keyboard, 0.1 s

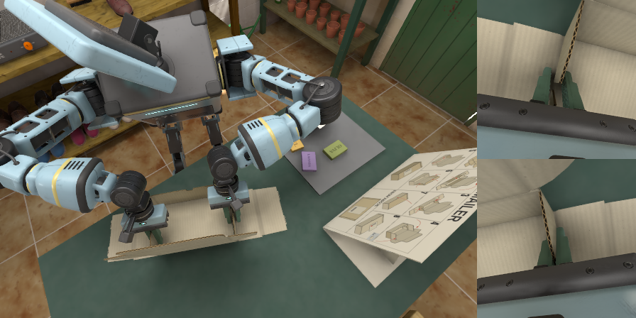R -287 716 138, 8 91 -41, -98 0 -18, 2. L -62 716 200, 7 90 -44, -99 0 -17, 18. Base. Camera 734, -6 87 49, 100 7 0

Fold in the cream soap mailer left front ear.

R> r2 s1 i1 x2 L> f1 s1
